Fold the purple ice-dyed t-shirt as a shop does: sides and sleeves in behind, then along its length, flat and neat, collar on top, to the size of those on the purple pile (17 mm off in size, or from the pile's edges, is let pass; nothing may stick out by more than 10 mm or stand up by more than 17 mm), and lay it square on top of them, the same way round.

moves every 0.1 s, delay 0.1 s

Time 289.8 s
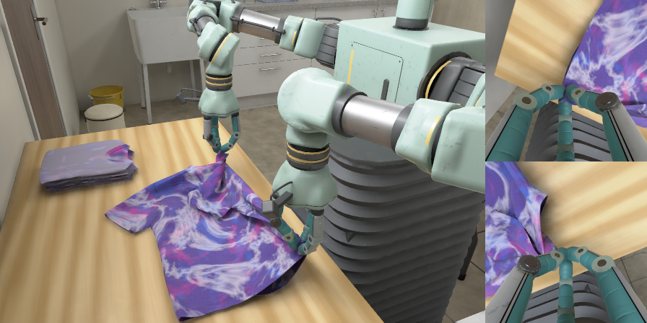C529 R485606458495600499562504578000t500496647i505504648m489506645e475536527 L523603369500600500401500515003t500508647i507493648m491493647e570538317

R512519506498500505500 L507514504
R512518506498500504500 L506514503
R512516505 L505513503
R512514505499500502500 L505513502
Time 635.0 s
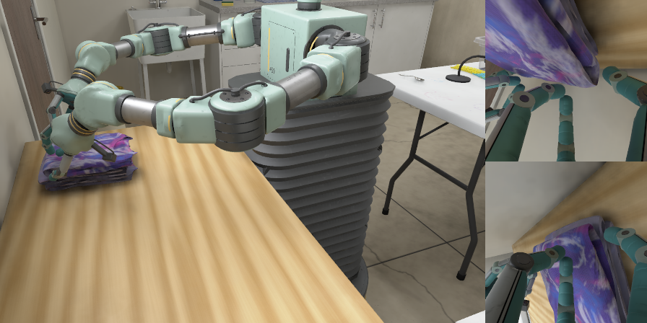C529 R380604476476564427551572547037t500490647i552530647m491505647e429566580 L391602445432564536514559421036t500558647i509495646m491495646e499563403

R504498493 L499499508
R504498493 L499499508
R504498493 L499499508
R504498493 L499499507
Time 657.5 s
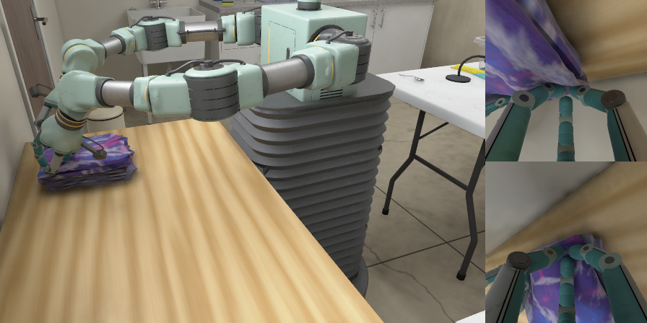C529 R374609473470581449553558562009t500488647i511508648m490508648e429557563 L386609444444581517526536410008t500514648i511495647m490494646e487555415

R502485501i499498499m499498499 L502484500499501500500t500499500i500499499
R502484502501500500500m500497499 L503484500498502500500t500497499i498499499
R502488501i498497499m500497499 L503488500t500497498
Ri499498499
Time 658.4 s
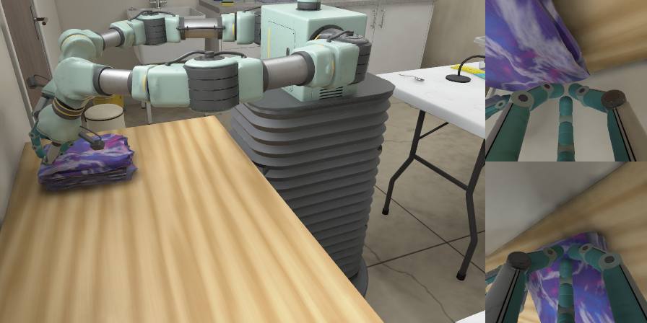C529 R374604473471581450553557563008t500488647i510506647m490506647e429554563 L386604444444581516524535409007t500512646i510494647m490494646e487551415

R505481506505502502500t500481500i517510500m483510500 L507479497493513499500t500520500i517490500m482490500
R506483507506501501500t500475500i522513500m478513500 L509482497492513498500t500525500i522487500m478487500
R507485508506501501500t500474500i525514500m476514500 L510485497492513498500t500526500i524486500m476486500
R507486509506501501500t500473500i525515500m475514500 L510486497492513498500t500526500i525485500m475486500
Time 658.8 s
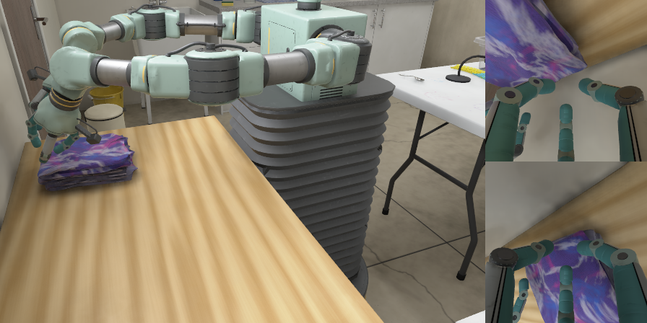C529 R375599475468583455553555565042t500470647i524514647m475514647e429549564 L388598443448583518512528405042t500531647i525486647m475486647e488547415

R507486510506501501500t500479500i520512500m480511500 L512487497492513498500t500521500i520488500m480489500
R508487510506501501500 L513487496492513498500
R509488511506502501500 L515488496492514497500
R510489511506502501500 L515489497492514497500
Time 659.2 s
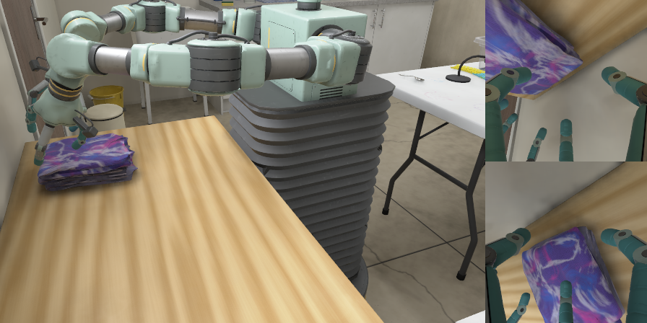C529 R377594478467586461553551568099t500442647i550529647m450528647e429543564 L391594442452586517497518402099t500558647i550471647m450472647e489543414

R509490511506501501500i501500500 L515490497492513497500
R510491511506501500500 L515491497492513498500
R509492511506501500500 L515492497492512498500
R510492511506501501500 L515493497493512498500
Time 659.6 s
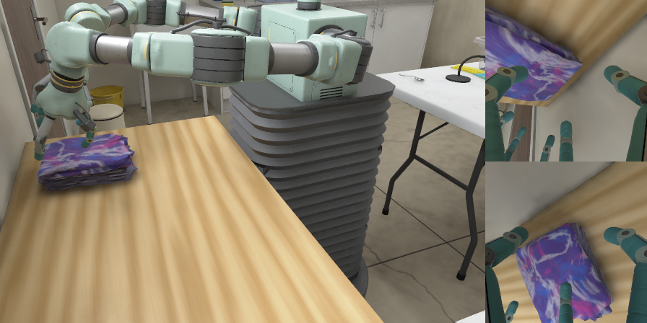C529 R380591482465588468553547571103t500440647i552530647m448529647e430538565 L396591440458589516482509402103t500560647i552470647m448471647e490538413

R509493511505501501500 L515493497493511498500
R509493510505501501500 L514494497494510498500
R508494509504501500500 L513495498494509499500
R508495508504501500500 L511495499495508499500
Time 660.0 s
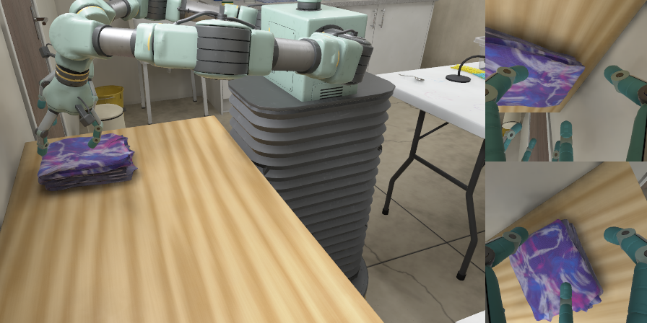C529 R383589486464590475554542573103t500440647i552530647m448529647e431534567 L401589439462592514468501405103t500560647i552470647m448470647e492535412

L508496499496506499500
R503497503
R502498501
hold
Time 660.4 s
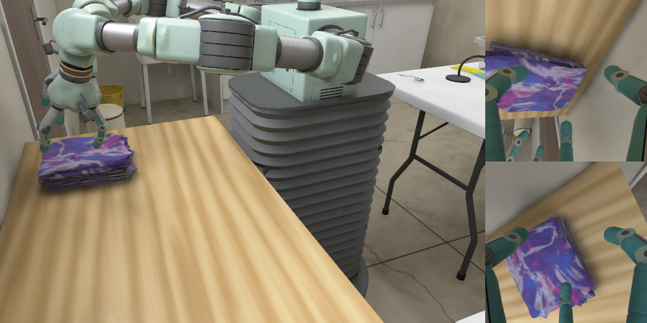C529 R384588488463590478555540574103t500440647i552530647m448529647e431532567 L404588438464593512461497408103t500560647i552470647m448470647e493533411

hold
L498499503498504500500t500490500i494504500m507504500
L494500505495507500500t500486500i491505500m510506500
L491501508492511500500i491505500m510506500
L489502509491512500500i490506500m510506500
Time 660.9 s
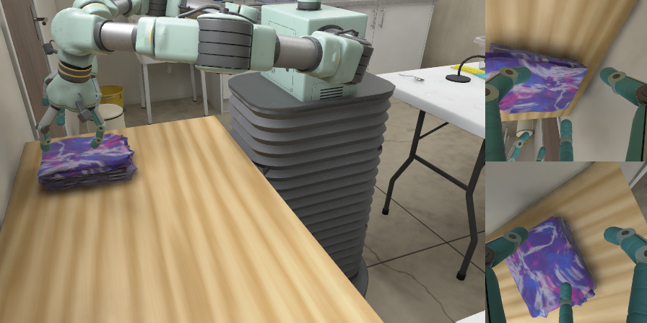C529 R385588488464591478555540574103t500440647i552530647m448529647e431532567 L403588439465593511457495410091t500552647i547473647m453473647e492533413

L488502509490514499500i490506500m510506500
L488502509489515499500t500492500i490506500m505503500
L488503510488516499500t500495500i495503500m505502500
L488503510488516500500t500495500i497502500m503502500
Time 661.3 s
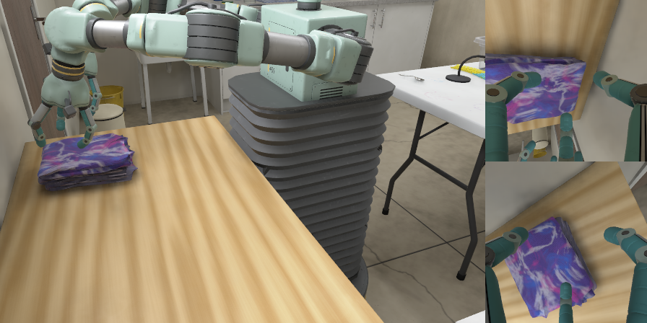C529 R385588488464591478555540574103t500440647i552530647m448529647e431532567 L399590442468594506443486419069t500545647i536479647m464480647e487533420

L488505510488517500500t500497499i496502499m504502499
L488506509487517499500t500491498i487507496m512507497
L489508509487518499500t500497499i496502499m503502499
L491508509487518499500t500500501i503499501m498499501
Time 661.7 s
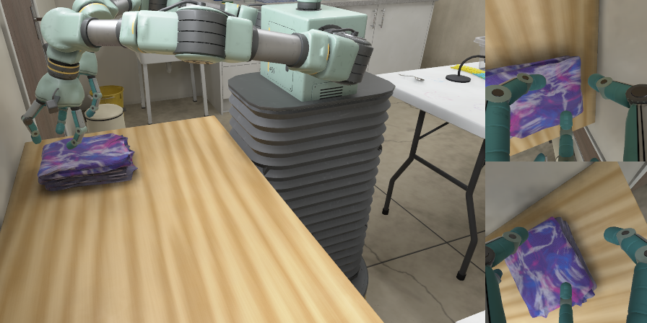C529 R385588488464591478555540574103t500440647i552530647m448529647e431532567 L394592445469595498428475435056t500538646i530483646m469482646e481533428

L493510508487518500500
L494511506488517500500
L496513505491513500500i502499500
L497514504494508500500
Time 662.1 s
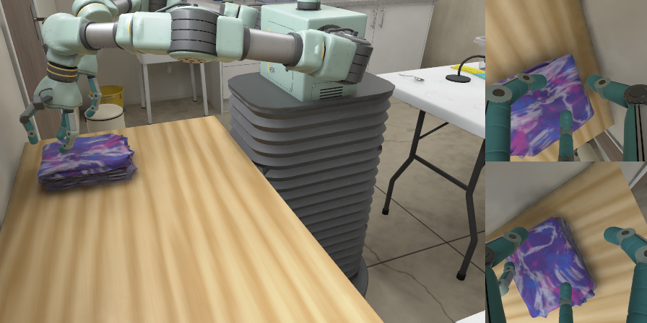C529 R384588488464591478555540574103t500440647i552530647m448529647e431532567 L390595447469594490416468457058t500538647i532482647m468482647e478534435

L499514504
L500515503
L501514502
L502514502
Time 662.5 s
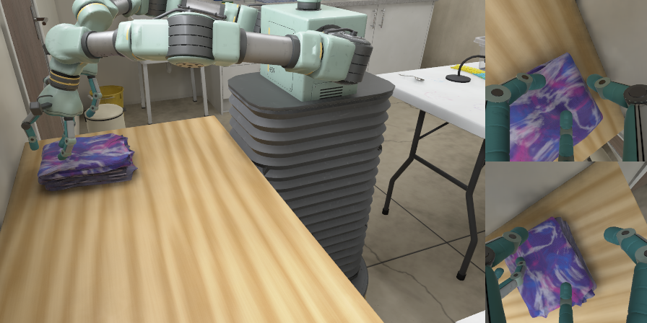C529 R384588488464591478555540574103t500440647i552530647m448529647e431532567 L389601449468594487413466465059t500538647i533482647m468481647e476537437

L502512501
L503511501
L502507500
hold
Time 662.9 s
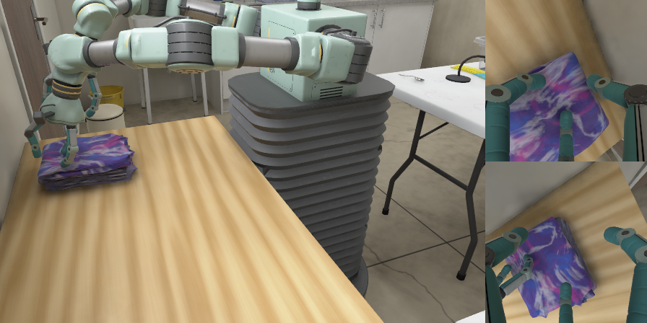C529 R384588488464591478555540574103t500440647i552530647m448529647e431532567 L389606449468594487413466465059t500538647i533482647m468482647e476540437

hold
hold
L502500501
L502502501
L502503500
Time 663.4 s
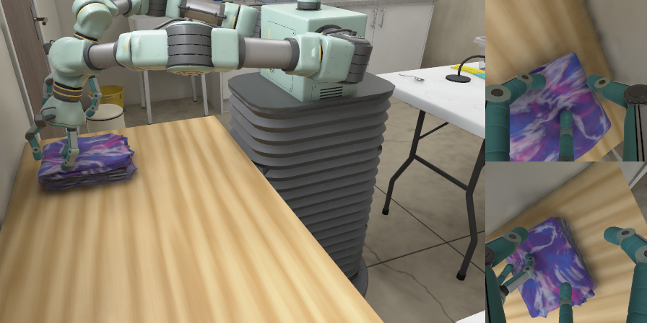C529 R384588488464591478555540574103t500440647i552530647m448529647e431532567 L389607449468594487413466465059t500538647i533482647m467482647e475541437

L502503500m500499500
L502503500
L502503500
L502504500
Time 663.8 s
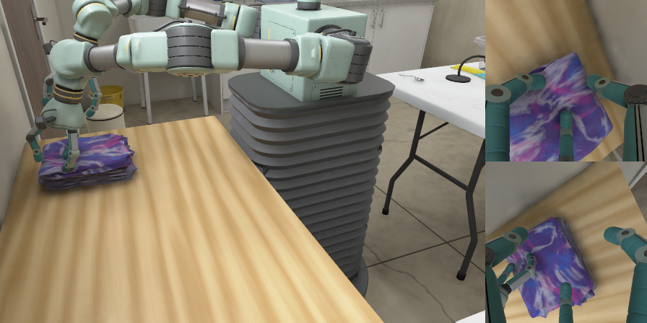C529 R384588488464591478555540574103t500440647i552530647m448529647e431532567 L389608449468594487413466465059t500538647i533482647m468482647e475542437

L502504500i500499500
hold
Lm499498500
Lm499497500
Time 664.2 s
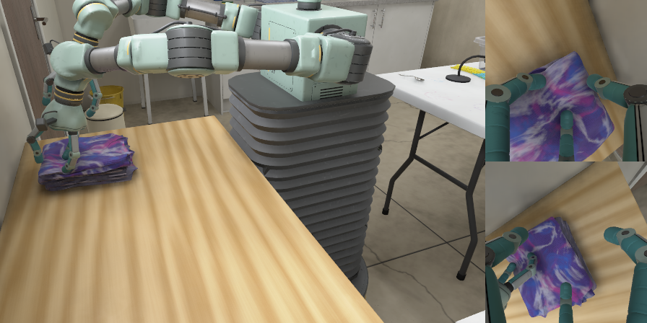C529 R385588488464591478555540574103t500440647i552530647m448529647e431532567 L389609449468594488413466465058t500538647i532482646m468482646e475542437

hold
Li500498500
hold
Lm500497501
Lm500496501
Li501498501
L502501500
L502497500
L502493500m499496502
L502488500
L502484500
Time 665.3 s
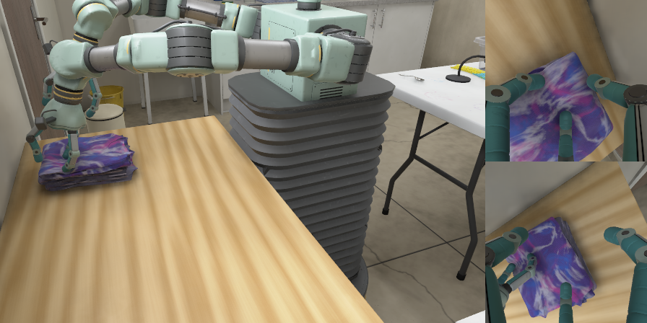C529 R384588488464591478555540574103t500440647i552530647m448529647e431532567 L389608449468594488413466465060t500538647i533480647m467480647e475542437

L503481500m500499500
L503481499i500501500m500501500
L503486499m501503499
hold
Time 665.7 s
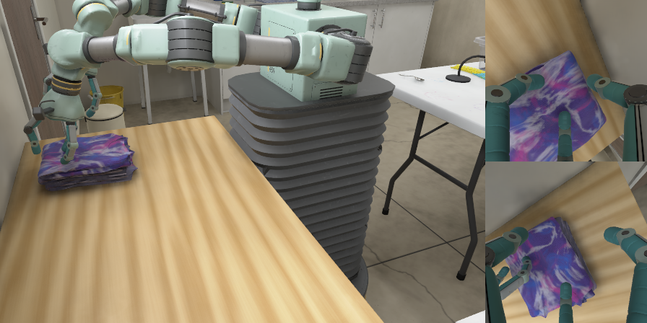C529 R385588488464591478555540574103t500440647i552530647m448529647e431532567 L389602449468594487413466465061t500538647i533480647m467479648e476539437

hold
hold
L504491499t500504500i503499500m497499500
L506483497t500512500i510494500m490494500
L509478495t500520500i517490500m483490500
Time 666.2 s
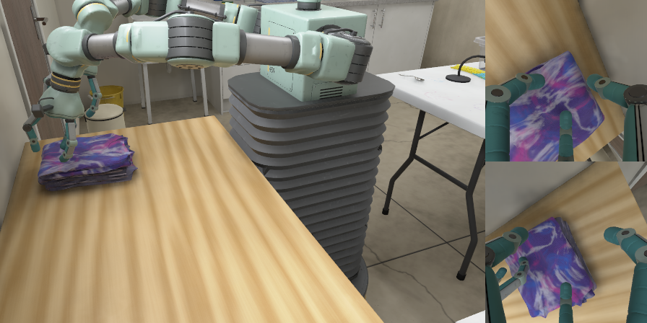C529 R384588488464591478555540574103t500440647i552530647m448529647e431532567 L389601449468594487413466465060t500538647i533481647m467481647e476537437

L511479493t500525500i522487500m478487500
L513480492t500527499i524486499m476486499
L514482491501499500500t500524500i523487499m476487499
L515483491502497500500t500514500m484491499
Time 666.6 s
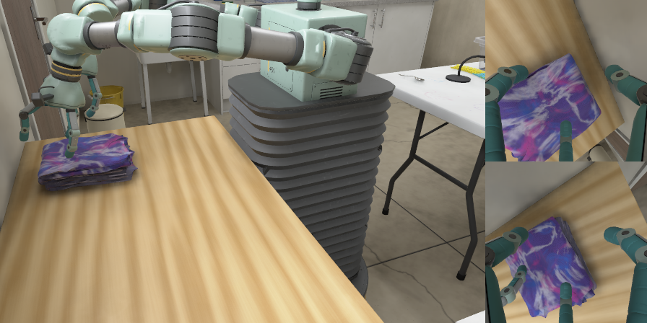C529 R385588488464591478555540574103t500440647i552530647m448529647e431532567 L392594447468594487413466465113t500566647i556468648m445468647e479532434

L515484490504495501500t500507500
L516484490505494501500t500504499
L516485489505493502500t500502499
L516487490505494501500
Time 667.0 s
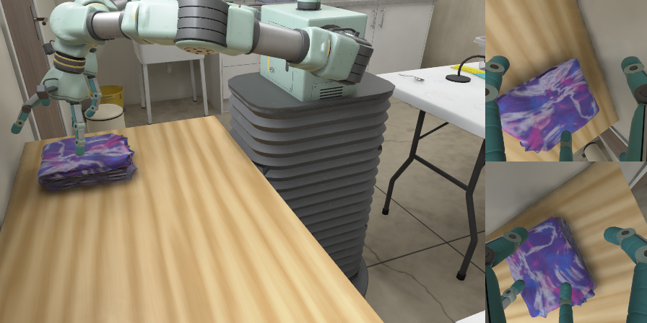C529 R384588488464591478555540574103t500440647i552530647m448529647e431532567 L397589443468594489415466460142t500581647i571459647m429459646e483528427

L514488491505494501500
L513489492504495501500
L512491493503495501500
L509493495502497501500
